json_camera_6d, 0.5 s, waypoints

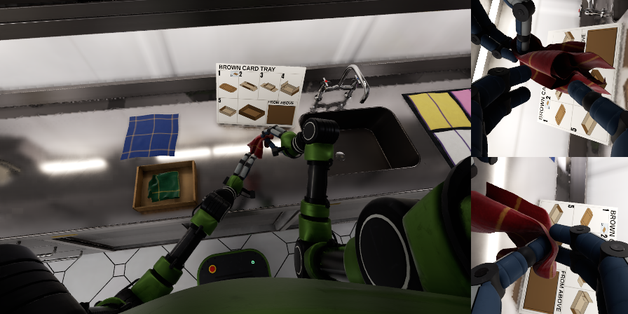R 116 -74 791, -59 -29 75, -19 -85 -48, 0, tips 0 -7 143, 12 9 146, -12 8 145. L 58 13 807, 52 -78 34, 4 42 91, 35, tips 0 26 145, 12 -25 146, -12 -25 146. Base. Camera 928, 0 -48 -88
{"right": {"position": [0.116, -0.074, 0.791], "rotation": [-0.785, 0.430, -0.446, -0.193, -0.854, -0.484], "gripper": 0.000, "thumb": [0.000, -0.007, 0.143], "index": [0.012, 0.009, 0.146], "middle": [-0.012, 0.008, 0.145]}, "left": {"position": [0.058, 0.013, 0.807], "rotation": [0.850, 0.461, -0.254, 0.045, 0.419, 0.907], "gripper": 0.035, "thumb": [0.000, 0.026, 0.145], "index": [0.012, -0.025, 0.146], "middle": [-0.012, -0.025, 0.146]}, "base": [0.000, 0.000, 0.000]}

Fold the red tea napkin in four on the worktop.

{"right": {"position": [0.116, -0.073, 0.791], "rotation": [-0.789, 0.424, -0.444, -0.189, -0.856, -0.482], "gripper": 0.000, "thumb": [0.000, -0.001, 0.141], "index": [0.012, 0.002, 0.143], "middle": [-0.012, 0.003, 0.143]}, "left": {"position": [0.076, -0.010, 0.812], "rotation": [0.850, 0.461, -0.254, 0.044, 0.420, 0.907], "gripper": 0.035, "thumb": [0.000, 0.027, 0.145], "index": [0.012, -0.025, 0.146], "middle": [-0.012, -0.025, 0.146]}, "base": [0.000, 0.000, 0.000]}
